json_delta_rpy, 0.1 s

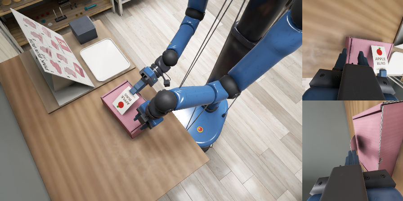R 534 -50 1031, 95 10 -31, -31 -3 -95, 0. L 587 94 1035, 31 -23 -92, 6 -96 26, 36. Base. Camera 743 372 1866, -27 -36 -89, -83 56 2

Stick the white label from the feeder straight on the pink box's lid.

{"right": {"position": {"x": -3.0, "y": -1.0, "z": -8.6}}, "left": {"position": {"x": 4.5, "y": -15.4, "z": -1.2}, "rotation": {"roll": 0.6, "pitch": 0.6, "yaw": 0.3}}}
